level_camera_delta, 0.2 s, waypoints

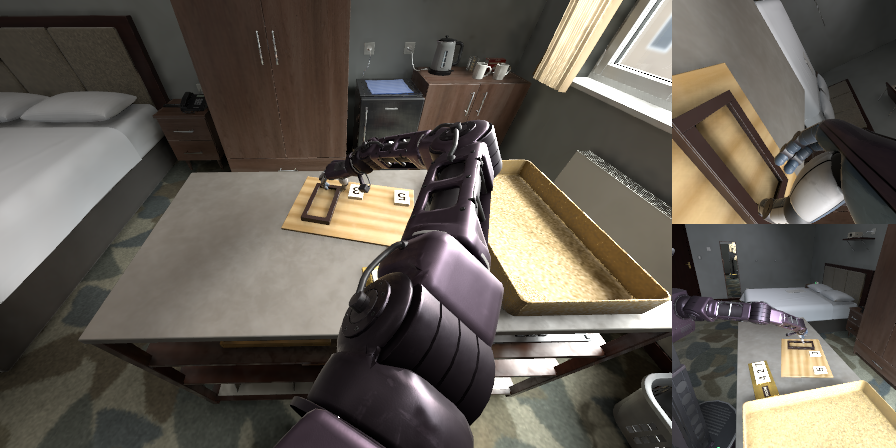R -6 479 627, -4 93 36, -97 -12 20, 34, tips 13 16 105, 20 63 105, 5 63 105, -8 34 55, -17 33 50. Base. Head -61 46. Camera 1380, 0 72 70, 100 0 0

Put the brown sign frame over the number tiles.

R499517497476500497501t500500500i500500500m500501500r500500500l500500500 B500500500
